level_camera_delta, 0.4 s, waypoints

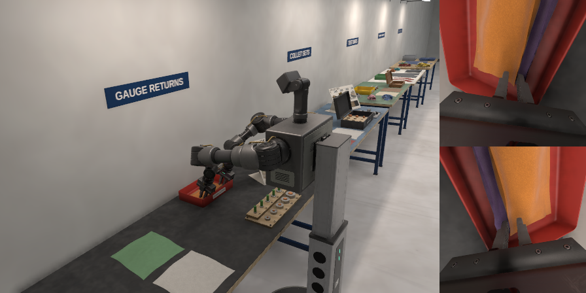R -38 952 1887, -30 93 22, -76 -37 54, 18. L -155 953 1728, -30 93 22, 75 38 -54, 18. Base. Camera 985, -2 34 94, 100 5 0

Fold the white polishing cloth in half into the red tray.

R517433485493496490500 L523432482493497490500
